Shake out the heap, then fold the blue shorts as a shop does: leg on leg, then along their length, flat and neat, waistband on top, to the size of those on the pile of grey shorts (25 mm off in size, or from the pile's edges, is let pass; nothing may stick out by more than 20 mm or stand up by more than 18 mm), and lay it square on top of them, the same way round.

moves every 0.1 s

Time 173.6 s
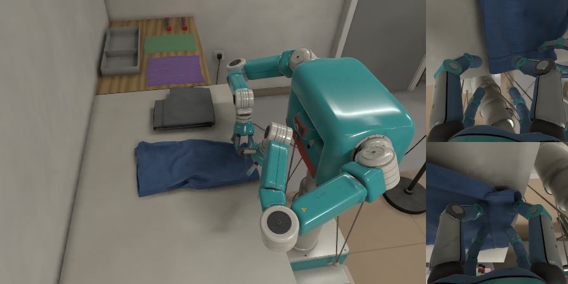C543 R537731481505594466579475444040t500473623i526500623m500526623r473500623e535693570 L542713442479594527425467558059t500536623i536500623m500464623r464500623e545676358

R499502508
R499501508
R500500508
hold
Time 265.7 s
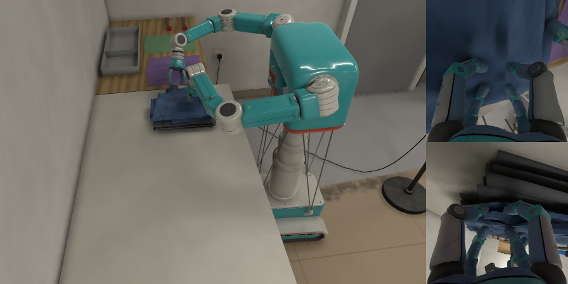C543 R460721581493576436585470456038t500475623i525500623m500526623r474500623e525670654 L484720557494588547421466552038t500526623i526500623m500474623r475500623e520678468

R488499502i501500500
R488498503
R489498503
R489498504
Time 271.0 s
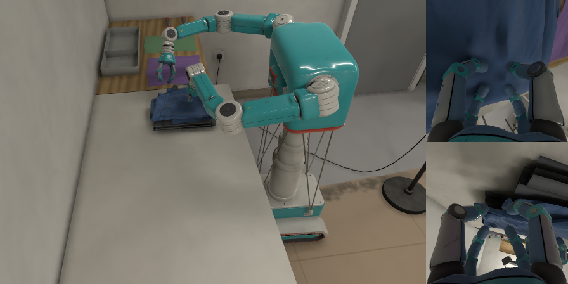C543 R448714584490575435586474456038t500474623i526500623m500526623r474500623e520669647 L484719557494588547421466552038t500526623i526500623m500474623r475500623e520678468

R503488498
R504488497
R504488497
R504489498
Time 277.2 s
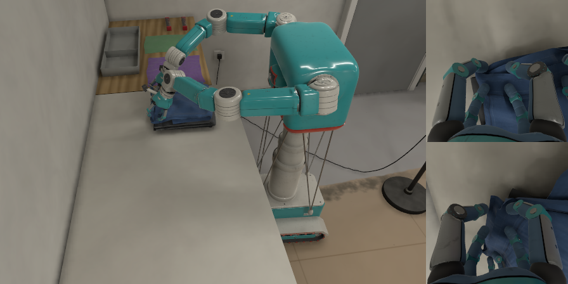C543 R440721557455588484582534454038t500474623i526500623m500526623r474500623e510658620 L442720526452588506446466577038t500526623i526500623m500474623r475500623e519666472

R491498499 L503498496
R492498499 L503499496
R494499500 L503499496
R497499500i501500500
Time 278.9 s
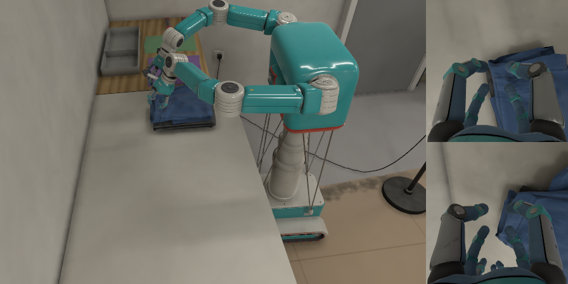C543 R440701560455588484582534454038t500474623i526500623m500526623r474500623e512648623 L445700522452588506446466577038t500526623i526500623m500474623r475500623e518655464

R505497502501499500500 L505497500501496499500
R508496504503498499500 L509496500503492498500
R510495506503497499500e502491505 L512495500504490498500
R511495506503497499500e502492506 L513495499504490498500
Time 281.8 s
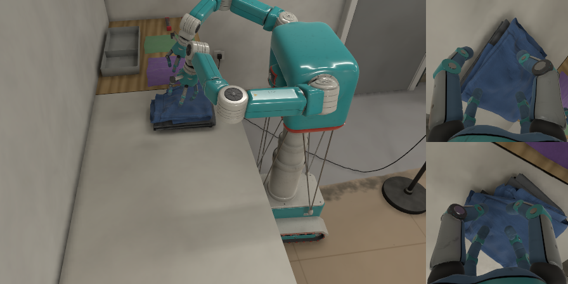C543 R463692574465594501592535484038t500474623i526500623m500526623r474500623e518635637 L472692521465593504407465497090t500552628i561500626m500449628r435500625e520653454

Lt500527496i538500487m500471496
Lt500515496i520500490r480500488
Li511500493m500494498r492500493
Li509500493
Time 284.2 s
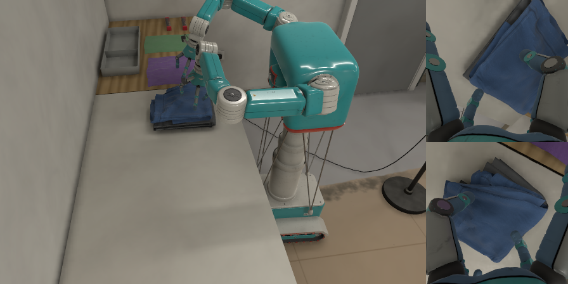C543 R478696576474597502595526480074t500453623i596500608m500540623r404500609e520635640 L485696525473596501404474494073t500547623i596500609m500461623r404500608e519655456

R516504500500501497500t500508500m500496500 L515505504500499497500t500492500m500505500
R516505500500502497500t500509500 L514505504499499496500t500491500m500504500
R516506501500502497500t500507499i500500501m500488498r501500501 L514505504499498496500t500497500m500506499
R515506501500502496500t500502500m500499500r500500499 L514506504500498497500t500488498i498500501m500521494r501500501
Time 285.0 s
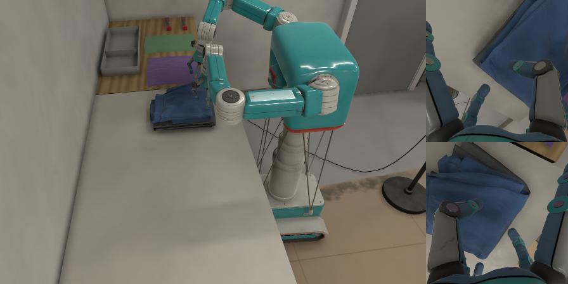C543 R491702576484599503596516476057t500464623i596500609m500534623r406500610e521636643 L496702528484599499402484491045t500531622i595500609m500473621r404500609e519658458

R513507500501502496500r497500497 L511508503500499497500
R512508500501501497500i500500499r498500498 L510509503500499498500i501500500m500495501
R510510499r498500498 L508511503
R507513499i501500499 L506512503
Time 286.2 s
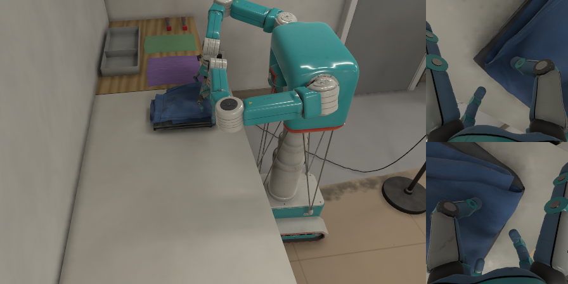C543 R497719575488599504596513475060t500463623i594500611m500536623r408500613e518645641 L502719530486599499402486489055t500534623i595500610m500466623r403500608e519668460

R500511500 L501511500
R500510500 L501509500
R501505500 L500505500
R501501500
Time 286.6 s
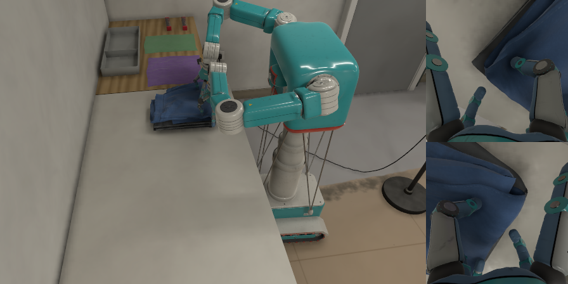C543 R497723575487599504596513475060t500463623i594500611m500536623r408500612e517648641 L502723530486599499402486489055t500534623i595500610m500466623r403500608e520670460

hold
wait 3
R500499501t500504500i502500498m500495500 L500498500t500495500m500504500
R498499501500500501500 L498498499500500501500
R497499501500500502500t500504500m500495500 L498499499t500495500m500504500
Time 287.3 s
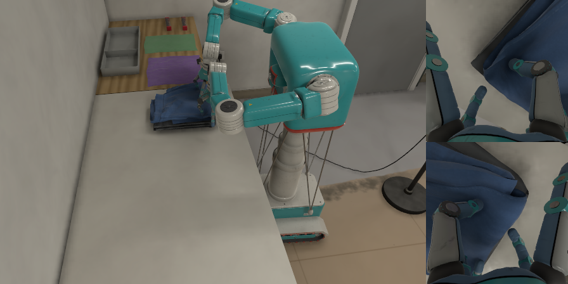C543 R496723575487599504596514475054t500466623i594500611m500533623r408500612e518648641 L501723530485599499402485489049t500531623i595500610m500469623r403500608e520670460

R498498501t500504500m500495500 L498499500500500502500t500495500m500504500
R498498501500500502500t500504500m500495500 L498499500500500502500t500495500m500504500
R498498501501501502500t500504500m500495500 L498499500499500503500t500495500m500504500
R498499501501500502500t500504500m500495500e500496499 L498499499499500503500t500495500m500504500
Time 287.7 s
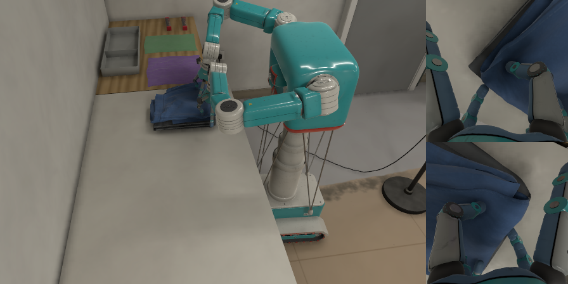C543 R495723576484599505595517474044t500471623i593500611m500528623r408500612e518647641 L500723530482598498402482490039t500525623i595500610m500473623r403500608e520670460

R498499501501500503500t500504500m500495500 L498499500500500503500t500495500m500504500
R498498501501500503500t500504500m500495500 L498498500500500503500t500495500m500504500
R498498501501500503500t500504500m500495500 L498498500500500504500t500495500m500504500
R498499501501500503500t500504501m500495500 L498499499499500504500t500495500m500504500
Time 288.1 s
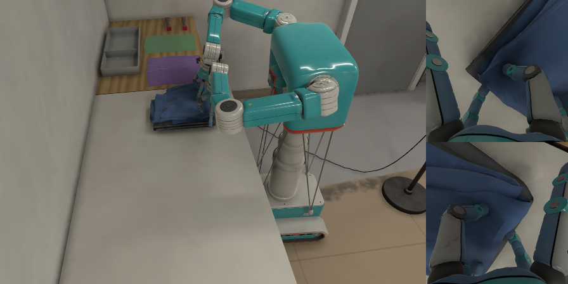C543 R494723576480598506594521475034t500476623i593500611m500523623r408500612e518646640 L498723530477597498403477490029t500519623i595500610m500477623r403500608e519670460

R498499500501500504500t500504501m500495500 L498499499499500504500t500495500m500504500
R498499500501500505500t500504500m500494500 L498499500500500505500t500495500m500505500
R498499501501500505500t500506500m500494500 L498499500500500507500t500495500m500505500
R498499501501500506500t500506500m500494500 L498500500499500508500t500495500m500505500
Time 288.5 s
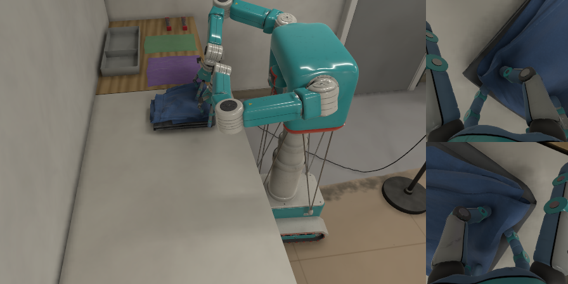C543 R493723576473596507593528475025t500481623i593500611m500519624r408500612e517646640 L497723530469595497406468490020t500514624i595500610m500481623r403500608e519670460

R498499501502500507500t500505500m500493499 L498500500499500509500t500494500m500506500
R498499501502500509500t500506500m500492499 L499499500499500510500m500506500
R498499500503500510500t500506500m500492499 L499499499499500510500m500507499
R499499501503500509500t500506500m500492499 L500499499499500507500t500497499m500508499
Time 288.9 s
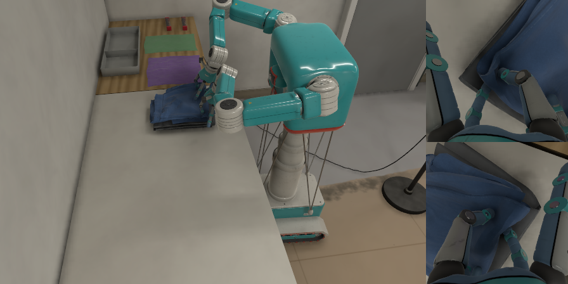C543 R491723577461592510588540476014t500487624i593500611m500514625r408500612e517646638 L496723530456590496411456490013t500510624i595500610m500484624r403500608e519669460

R499499501502500507500t500507499m500492498 Lm500508499
R500500501501500504500t500508499m500495498 L500499500t500497498m500504498
Rt500508499m500496498 Lt500490495i499500500m500513493r503500502
Lt500484491i497500502m500521487r505500504
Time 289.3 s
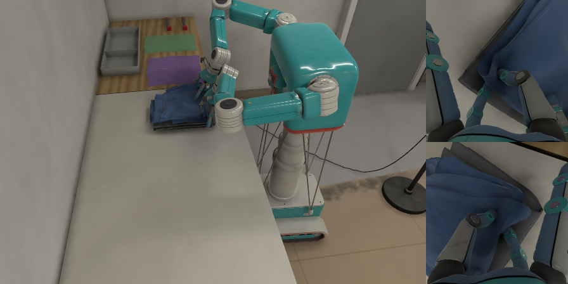C543 R491723577457589512586545477010t500491625i593500611m500514625r408500612e516647637 L496723530455589496411455491006t500508623i594500611m500488623r405500609e519669461

Rt500509495i502500498m500485493r497500497 Lt500482489i495500504m500524484r505500504
R501499500t500515490i499500500m500475486r499500499 L502499500i495500504r505500504
R502499501t500519486i497500503m500469480r502500502 L503499500i496500503m500524484r505500504
R504498501i495500504r504500503 L504499500r505500504
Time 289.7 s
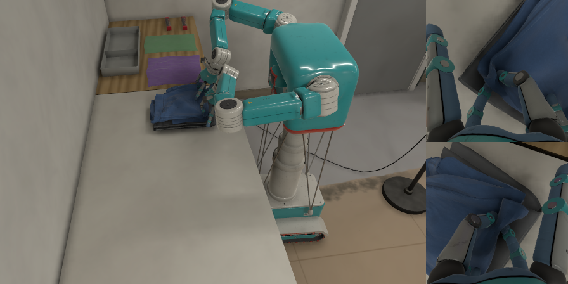C543 R492723577457589512586545477004t500493624i590500614m500510624r410500614e516647637 L496723530455589496411455490004t500507623i586500617m500489623r409500613e519669461

R505498502t500518488i496500503r504500503 L505499500i498500501r505500504
R506498502i496500503m500473482r504500503 L507498501r506500504
R507499502r504500503 L507498501
R506499502i497500502 L506498501r506500504
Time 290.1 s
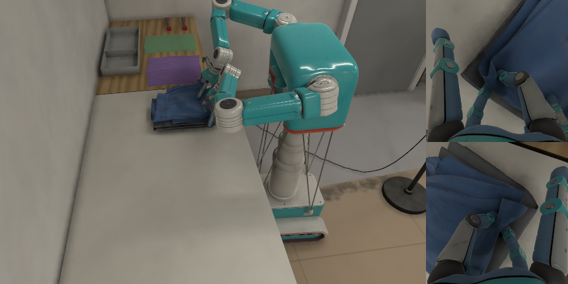C543 R494723577456589512586545477004t500492624i586500617m500510624r414500617e516647638 L499722530455589496411455490004t500507623i582500620m500489623r413500616e519669461

R505498502 L505499500i503500498r506500503
Lr506500503
L502499500r506500503
R502499501i499500501 Lr506500503
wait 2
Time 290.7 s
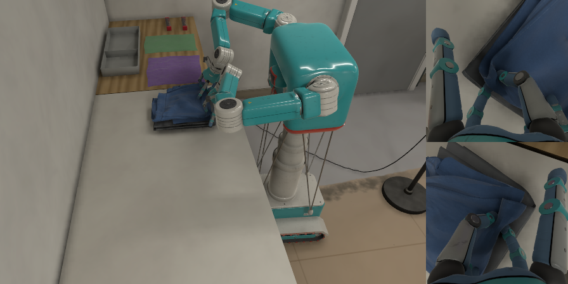C543 R495723577456589512586545477004t500492624i584500618m500510624r415500618e516647638 L499722531455589496411455490004t500507623i582500619m500489622r419500619e519669461

Ri500500499 Lr504500502
hold
Ri502500498m500474483 Li504500498m500522486r503500502
Rt500511492i507500495m500482489r496500497 Lt500490494m500516491r497500499
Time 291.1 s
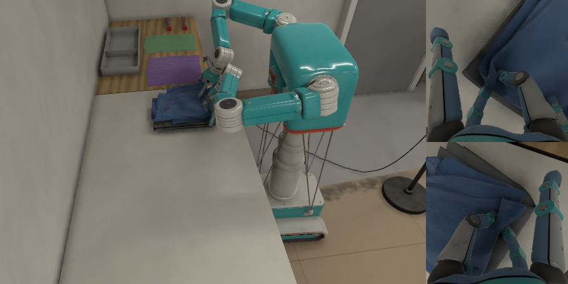C543 R495723577456589512586545477004t500492624i581500620m500510624r415500618e516647638 L499722531455589496411455490004t500507623i583500619m500489623r420500619e519669461

Rt500501497i513500491m500495496 Lt500500499i508500494m500504498r489500493
Rt500495499i511500492m500503499r491500493 Lt500506500i512500491m500498500r487500491
Rt500495500m500504500r491500493 Lt500506500m500497500r486500490
Rt500496500m500504500 Lt500505500i507500494r489500491
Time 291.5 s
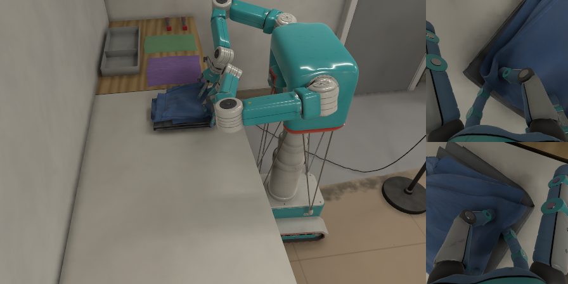C543 R495723578457589512586545477013t500487623i590500614m500513623r408500613e517647638 L500723531455589496411455491013t500513623i594500611m500486623r406500610e519669461

Rr494500495 Lm500499500r495500496
Ri503500497
Rt500501500m500499500 Lr501500501
Rt500502499i506500495m500497499 Lt500495498m500506497r501500501
Rt500507497i505500496m500491496r501500501 Lt500491496i496500503m500512494r503500503
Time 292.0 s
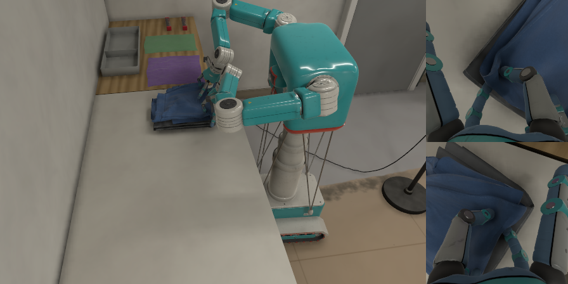C543 R495723578457589512586545477014t500486623i590500614m500514623r404500609e517647638 L500723531455589495411455490015t500514623i596500609m500486623r404500608e519669461

Ri503500497m500490495r502500502 Lt500491495i495500504m500512493r504500503
R502499499500500499500t500496500i502500498m500502499r501500501 L502499500500500498500t500503499i498500502m500499499r502500502
R503500499499500497500t500481502i502500498m500519502r500500499 L503499500500500496500t500518502i502500499m500481503r499500499
R503499499498500494500t500475501i503500497m500527502r498500498 L504499500501500494500t500525502i504500497m500472503r497500497
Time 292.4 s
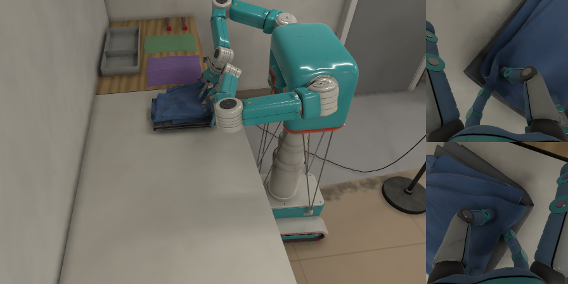C543 R495723577459590511587543477018t500483623i594500610m500514621r405500610e517647638 L500723531458590495410457490017t500517622i594500611m500487621r406500610e519670461

R503498500497500492500t500479501m500524502 L504498501501500492500t500523501m500474502
R503499500498500492500r498500498e502496504 L503498501501500491500t500512500m500484501r497500498
R503499499498500492500t500496500r497500497 L503499501501500492500m500493500r498500498
R504498499498500493500 L503499500501500494500r497500497
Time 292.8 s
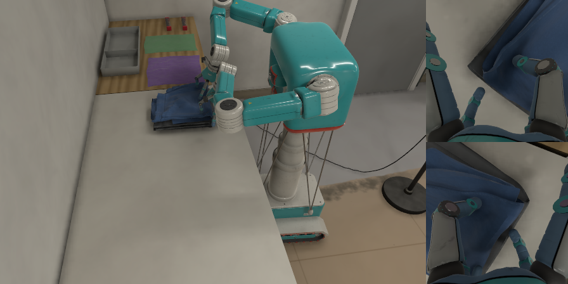C543 R496723577469595508592532475061t500462624i596500608m500537623r406500611e517646640 L501723531469595497406469490062t500538623i596500609m500463624r405500610e519670461

R504499499498500494500 L504499500501500494500
R504499500499500495500 L504498500500500495500r499500499
R504499500499500496500 L503498500500500496500
R503498499499500497500 L503498501500500497500
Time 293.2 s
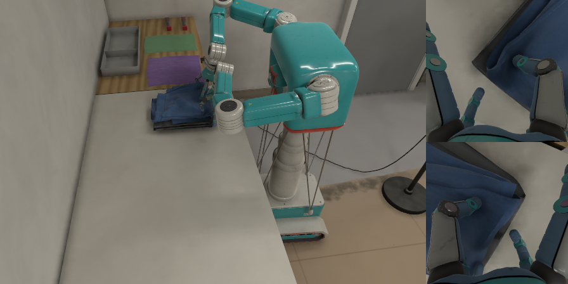C543 R498723577477597506594524475062t500462624i596500608m500538623r406500611e518646641 L503723531476597497403476490063t500538623i596500609m500462623r404500608e520670460

R503498499499500497500 L504499501501500497500
R504499499499500497500 L504499500501500497500
R504499499 L504498500500500498500
R504499499500500498500 L504498500500500498500
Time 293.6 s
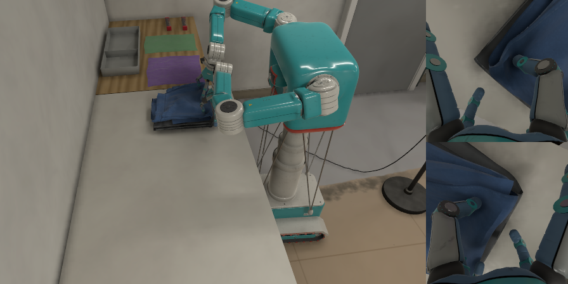C543 R499723576481598505595520474062t500462624i596500608m500538623r406500611e518646642 L504723531480598498403480490063t500538623i596500609m500462623r404500608e520671460

R504498499500500498500 L504499501500500498500
R503498500 L503499500500500498500
R503499500500500499500 L503499500
R502499500
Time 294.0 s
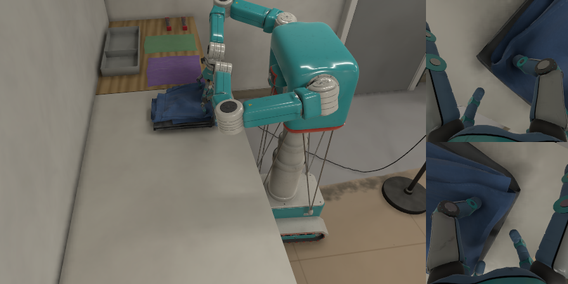C543 R500723576483598505595518474062t500462624i596500608m500538623r406500611e518646642 L505723531483598498402483490063t500538623i596500609m500462623r404500608e520671460

hold
hold
R501489501t500495500m500505500 L501490500t500506500m500494500
R501478501t500486500m500514500 L501482500t500514500m500486500
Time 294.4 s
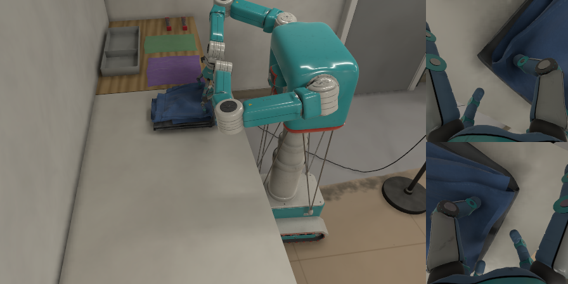C543 R500720576483598505595517474067t500460624i596500608m500540624r406500611e518645642 L505721531483598498402483490068t500541623i596500609m500460623r404500608e520670460

R501473501t500479500m500521500 L501478499t500521500m500478500
R500473502499499500500t500475499m500526499 L501478498t500526500m500474500
R499476504498497501500t500479500m500524499 L501478497t500520500m500477499
R498478506496494503500 L500477497501501502500t500513500
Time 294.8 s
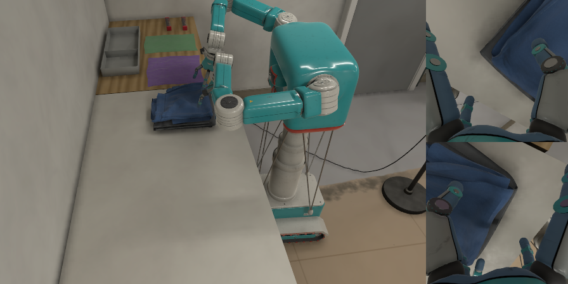C543 R500710578482598502596518477124t500432624i596500608m500568623r406500611e521640645 L505712530482598498402482490124t500569624i596500609m500431624r404500608e519665460

R496480508495492505500t500493500 L500478493504503504500t500506499
R493481510494490506500t500497499e517492523 L499479489506504507500
R492482512493489507500e520493524 L498481485506505508500
R491483513493489507500 L497481484506505508500
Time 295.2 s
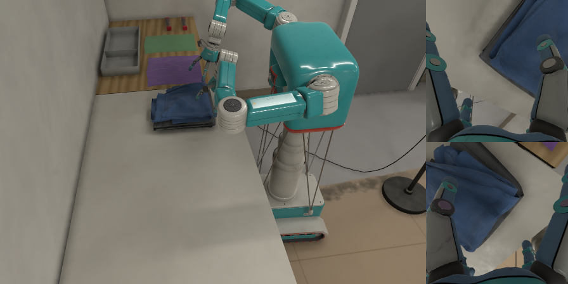C543 R496702582473596490596526489126t500427623i596500608m500573623r406500611e528636654 L504703525473596508404473494126t500572623i596500609m500427623r404500608e520662451

R490484514493489506500 L496481483506505508500
R489484514493489506500 L496482482506505508500
R488485515493490506500 L496483481506505508500
R488486515493490506500 L496483481506505507500
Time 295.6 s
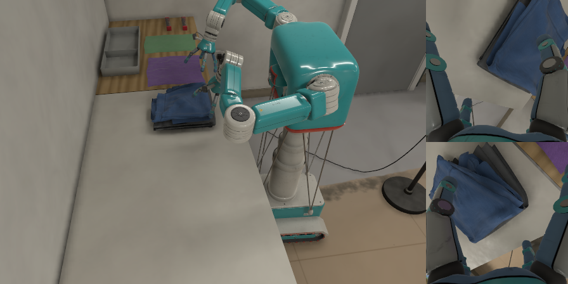C543 R491696588468591475594534501126t500427623i596500608m500573623r406500611e538636665 L502696518463591519407462498126t500573623i596500609m500427623r404500608e525660439

R488488515494490506500 L496485481506505507500
R489489515494491506500 L496486482506504507500
R489491514494491505500 L496487482505504506500
R490492513495492505500 L496488484504504505500
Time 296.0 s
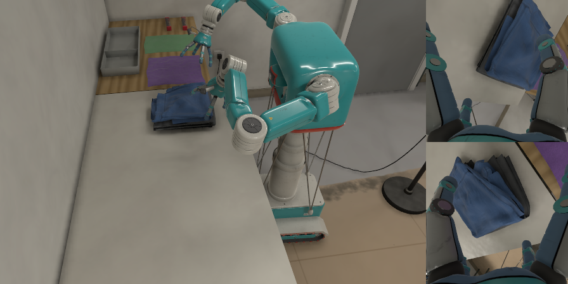C543 R486692594465586463590542511126t500427623i596500608m500573623r406500611e546637671 L500690510456585528411454501126t500573623i596500609m500427623r404500608e531659426

R494495508 L498493490502502503500
R498497503499499501500
L500499500
L500499500
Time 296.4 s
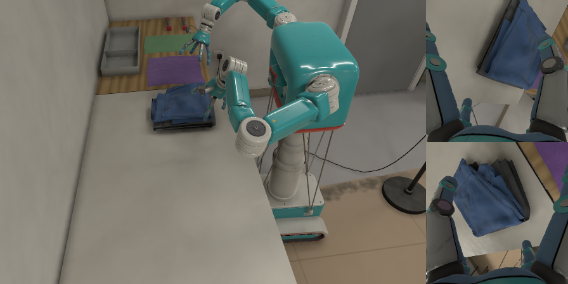C543 R484691595464584460589544512126t500427623i596500608m500573623r406500611e548638673 L499689508455584530412452501126t500573623i596500609m500427623r404500608e534659423

hold
hold
R502499499
hold
hold
R501499500
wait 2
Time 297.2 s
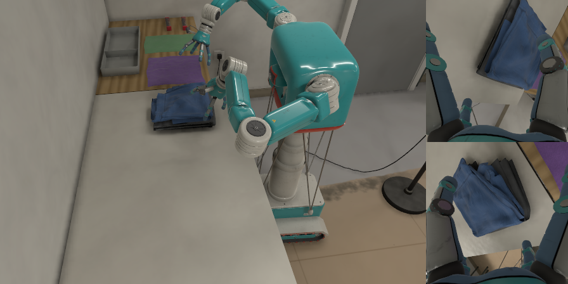C543 R485692595464585460589544512126t500427623i596500608m500573623r406500611e548638673 L499689508455584530412452501126t500573623i596500609m500427623r404500608e534659423

R493499497 L495499502
R485500494501501499500 L488499505500501500500
R480500493502502499500 L483499506499501499500
R479499493502502499500 L482498506
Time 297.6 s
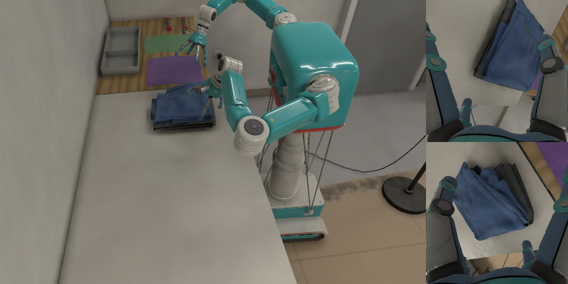C543 R479692593464585462590542511126t500427623i596500608m500573623r406500611e543639669 L494689510456585530412453502126t500573623i596500609m500427623r404500608e532660425

R478499492501502499500 L483498506499501499500
R478500492501502499500e481499483 L482498507498501498500
R477500492502502499500e482499483 L482499507
R478499492502502499500 L483499506499501499500
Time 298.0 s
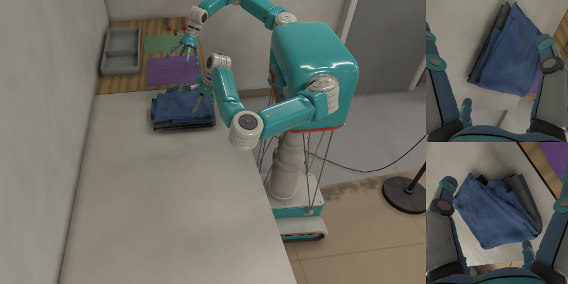C543 R469693590465587465591540510126t500427623i596500608m500573623r406500611e535639663 L486689513458586528411455504126t500573623i596500609m500427623r404500608e529659431

R480499492501502499500 L484498505499501499500
R483498494501502499500 L486498505
R491498497 L492499503
R498498499
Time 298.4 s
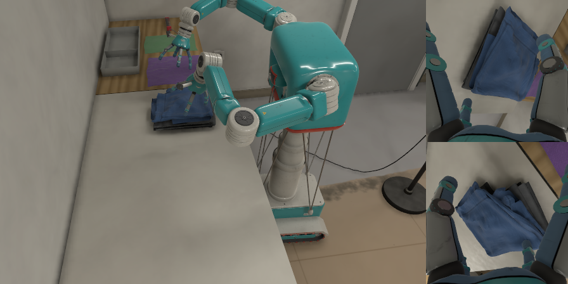C543 R462693587466588467592538508126t500427623i596500608m500573623r406500611e530640657 L480690515460587528410457505126t500573623i596500609m500427623r404500608e527659434

hold
R501499500
hold
hold
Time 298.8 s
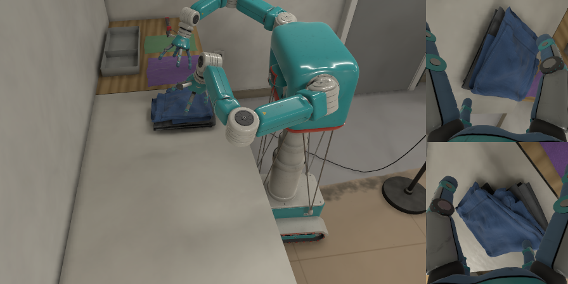C543 R462693587466588467592539508126t500427623i596500608m500573623r406500611e530640657 L481689515459587528410456505126t500573623i596500609m500427623r404500608e527659434

Li499500501r501500501
Li494500505r506500505
Li485500510r515500510
R501498500 Li480500512r520500513
Li482500510r518500510
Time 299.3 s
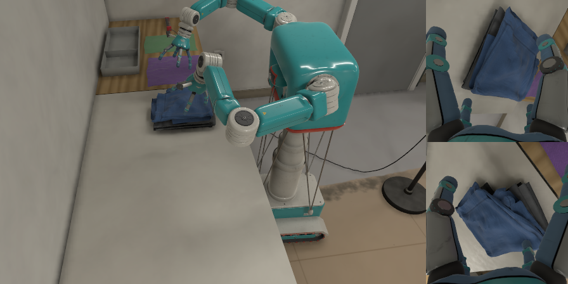C543 R462693587466588467592539508126t500427623i596500608m500573623r406500611e530640657 L481689515459587528410456505126t500573623i581500619m500427623r419500619e527659434

hold
Lr506500503
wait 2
Ri499500501r498500498
Ri494500505r503500502
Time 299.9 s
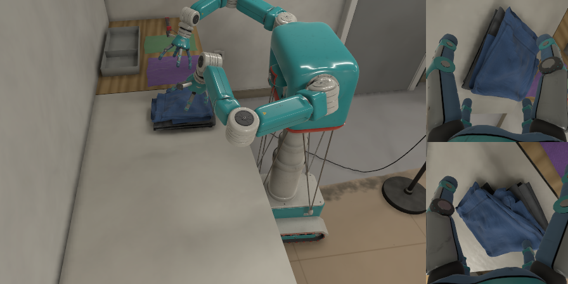C543 R462693587466588467592539508126t500427623i596500608m500573623r406500611e530640657 L481689515459587528410456505126t500573623i573500623m500427623r427500623e527659434

Ri485500510r512500508
Ri480500513r518500511
Ri482500510r516500508
Rr509500503
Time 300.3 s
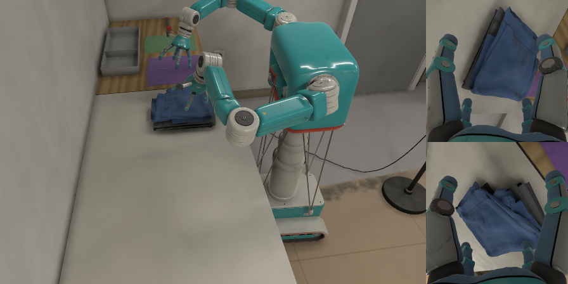C543 R462693587466588467592539508126t500427623i579500620m500573623r425500623e530640657 L481689515459587528410456505126t500573623i573500623m500427623r427500623e527659434

Ri494500503r502500500
hold
hold
R501499496500501500500t500509500i490500500m500491500r508500499 L503499503501498498500t500491500i492500500m500509500r509500500
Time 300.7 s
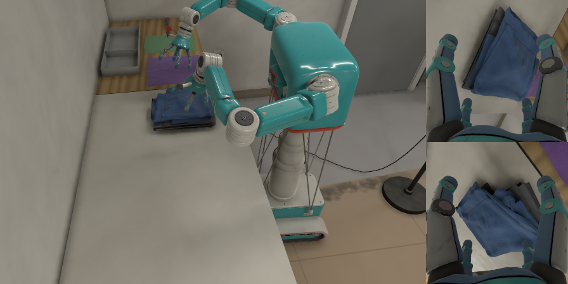C543 R462693587466588467592539508126t500427623i573500623m500573623r428500624e530640657 L481689515459587528410456505126t500573623i573500623m500427623r427500623e527659434

R501499493500503500500t500512500i487500500m500487500r512500499 L504499506502495496500t500488500i488500500m500513500r512500500
R501499491500504500500t500512500i488500500m500488500 L505500508503494495500t500489500i489500500m500512500r511500500
R501500491499504500500t500509500i489500500m500489500r510500500 L505500508504494494500t500492500i490500500m500511500r510500500
R501500490499503499500t500506500i488500500m500488500r512500500 L505500508504493494500t500494500i489500500m500512500r511500500
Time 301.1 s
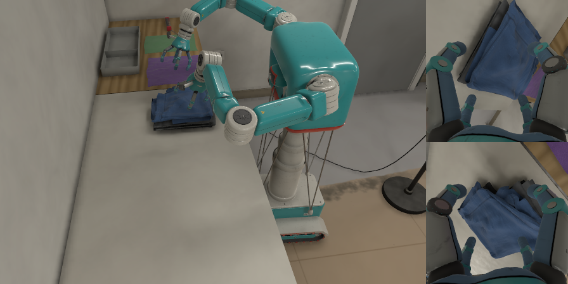C543 R462693583465588468592538503105t500441623i559500623m500559623r440500623e528640655 L482690518464589528407463496105t500560623i560500624m500441623r440500624e525660437

R501500490500503499500t500505500i488500500m500488500r512500500 L505501508504493494500t500495500i489500500m500512500r511500500
R501500490500504500500t500505500i489500500m500489500r511500500 L506501508504493494500t500495500i489500500m500511500r510500500
R501500490499504500500t500506500i488500500m500488500r512500500 L506501508505493494500t500494500i489500500m500512500r511500500
R501500489499504499500t500508500i488500500m500488500r512500500 L505501509505493494500t500492500i489500500m500512500r511500500
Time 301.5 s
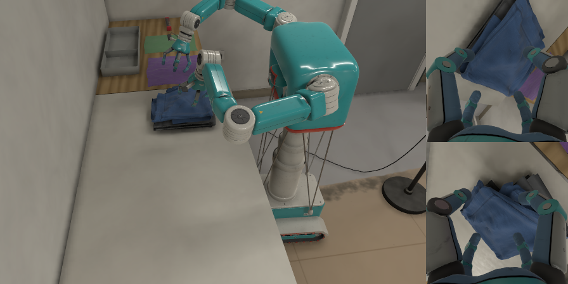C543 R462694579464588470593537498085t500448623i545500623m500545623r454500623e526640652 L484691521468590531405472484085t500553623i547500624m500455623r453500624e524661439

R501500489500504499500t500509500i488500500m500488500r512500500 L505501509505493493500t500491500i489500500m500512500r511500500
R501500489500504500500t500509500i495500500m500493500r510500500 L506502509504492493500t500491500i488500500m500512500r512500500
R502500489499505500500t500509500i495500500m500495500r505500500 L506502509504492493500t500492500i487500500m500512500r513500500
R502500489499505499500t500512500i496500500m500496500r504500500 L505502510505492493500t500489500i488500500m500506500r512500500
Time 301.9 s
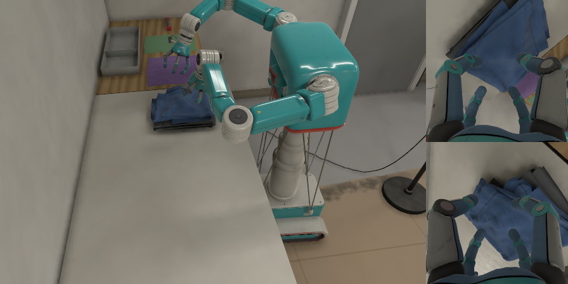C543 R462695574463588471593536492064t500458623i536500623m500535623r466500623e523640649 L486692525474591533405483472060t500542623i534500624m500469623r466500624e523663442

R501501488499504499500t500503500i493500499m500493499r506500499 L505502510505492493500t500488500i494500500m500505500r506500500
R501501488499504499500t500512497i478500493m500479493r521500493 L506503510505492493500t500488500i496500500m500503500r504500500
R501501489499505500500t500503500i498500500m500498500r502500500 L506502510505492493500t500497499i493500498m500507498r507500498
R502500489500505500500t500513497i487500496m500488496r512500496 L505502510505492493500t500488496i480500492m500520492r520500492
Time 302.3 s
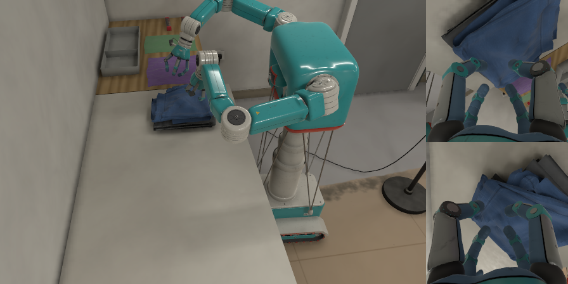C543 R462696569462588473592535485039t500469622i522500620m500522620r478500620e521640645 L489694530480590538409496460042t500530623i526500623m500474623r474500623e523666444

R502501489500504499500t500499501i510500503m500510503r490500503 L505503510505492493500t500496499i495500498m500505499r505500498
R501501489499504499500 L505504510505491493500t500488496i487500494m500513494r513500494
R501502489499505499500 L505503510505491492500t500502502i510500504m500489504r490500504
R502501489500505499500e496496489 L505503510505492492500
